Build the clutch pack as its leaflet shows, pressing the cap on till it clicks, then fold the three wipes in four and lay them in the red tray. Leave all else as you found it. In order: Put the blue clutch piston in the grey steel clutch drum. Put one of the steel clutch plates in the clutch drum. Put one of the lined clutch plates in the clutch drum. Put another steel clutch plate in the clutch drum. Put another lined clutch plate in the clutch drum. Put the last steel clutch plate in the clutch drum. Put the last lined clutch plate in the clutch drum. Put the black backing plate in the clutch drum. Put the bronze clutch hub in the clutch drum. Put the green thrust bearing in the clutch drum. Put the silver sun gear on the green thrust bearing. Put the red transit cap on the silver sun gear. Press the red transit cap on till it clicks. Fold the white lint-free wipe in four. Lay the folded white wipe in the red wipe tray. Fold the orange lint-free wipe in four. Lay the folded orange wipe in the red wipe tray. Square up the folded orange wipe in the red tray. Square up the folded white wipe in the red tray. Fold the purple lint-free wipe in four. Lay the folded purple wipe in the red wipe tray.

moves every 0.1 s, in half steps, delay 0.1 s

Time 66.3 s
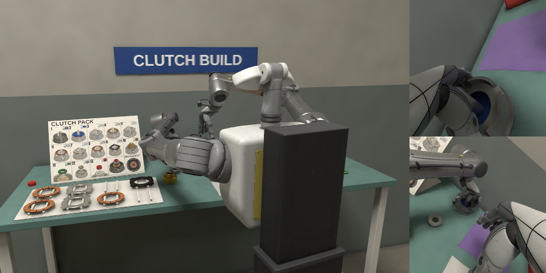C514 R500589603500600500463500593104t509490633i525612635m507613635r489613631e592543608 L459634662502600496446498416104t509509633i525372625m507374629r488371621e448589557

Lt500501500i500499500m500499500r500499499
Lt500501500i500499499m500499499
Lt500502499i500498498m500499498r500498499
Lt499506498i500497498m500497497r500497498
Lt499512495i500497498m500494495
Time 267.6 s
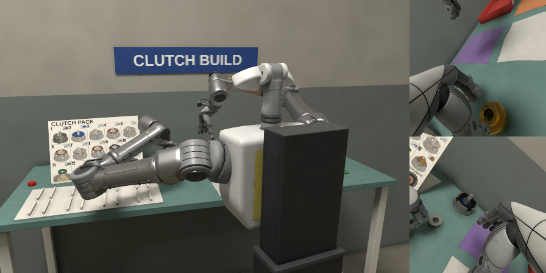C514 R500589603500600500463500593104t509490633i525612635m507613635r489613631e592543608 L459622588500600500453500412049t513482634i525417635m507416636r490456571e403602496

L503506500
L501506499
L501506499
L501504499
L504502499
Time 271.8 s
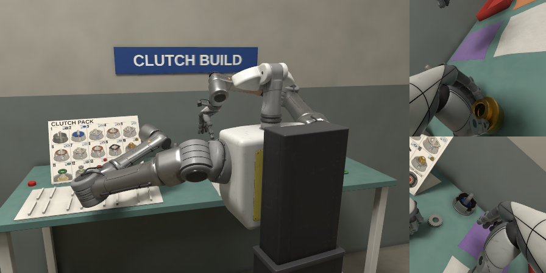C514 R500589603500600500463500593104t509490633i525612635m507613635r489613631e592543608 L459631588500600503453502412034t514476634i526426635m506425635r489455562e404608493

Lt501480495i499510497m500509497r500499499
Lt501480496
L503496500t501479495
L503492500t502473492i498514496m500512495
L501488499t502471491i498515496m500513495
L501484499t502469491i498516496m500515495
L504478499t502469491
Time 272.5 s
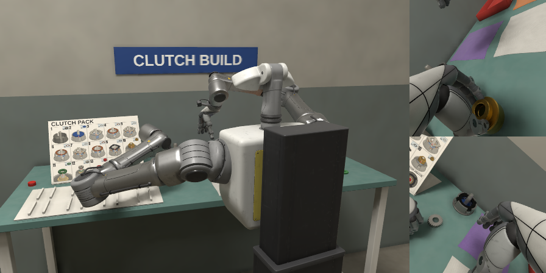C514 R500589603500600500463500593104t509490633i525612635m507613635r489613631e592543608 L459630588500600502453502412034t514476634i526426635m507425635r489454560e404608493

L504476499t502470491
L504478499t502474492i497513496m499512495
L503478497t501479495i498511497m499510496
L501480499t501483496i498509498m499508497
Lt501485496i499508498m500507497
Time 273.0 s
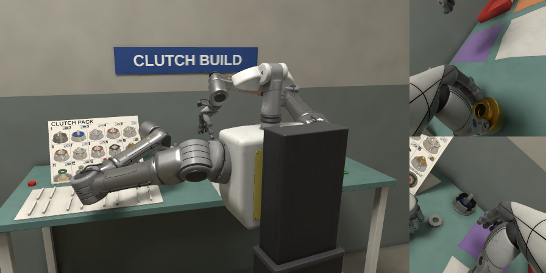C514 R500589603500600500463500593104t509490633i525612635m507613635r489613631e592543608 L459626588500600503453503412034t514476634i526426635m507425635r489454560e403605494

Lt501486497m500507498
Lt500486497
Lt501480496i498510498m500509497
L503502497t501484496i499506499m500507498
Lt498509503i501493502m500494502r500502508
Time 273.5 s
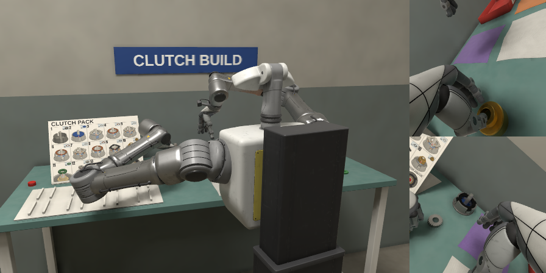C514 R500589603500600500463500593104t509490633i525612635m507613635r489613631e592543608 L459625588500600503453503412011t517461631i525434634m507433633r489454560e403605494

Li501491502
hold
Lr500501505
Lt500501500
Lt500502500i500499500m500499500
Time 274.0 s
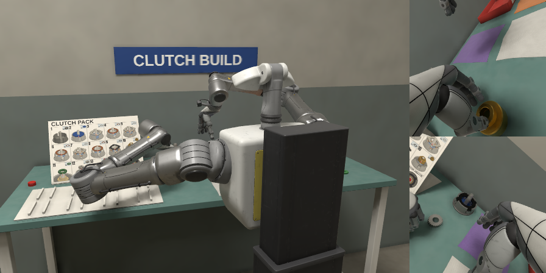C514 R500589603500600500463500593104t509490633i525612635m507613635r489613631e592543608 L459626588500600503453503412029t515472635i526426636m507426635r489456569e403605494

L500498497t499505500i500495500m500495500
Lt499508500i500492500m500492500
Lt499509500i500491500m500490500
hold
Li500497500m500497500
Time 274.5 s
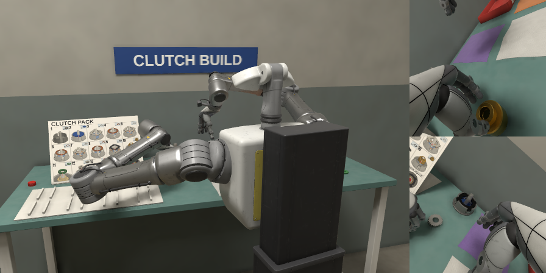C514 R500589603500600500463500593104t509490633i525612635m507613635r489613631e592543608 L459626588500600503453503412045t514479635i526419636m507419635r489457571e403605493

hold
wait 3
L501502499
L501506499
L501508499
L503510500
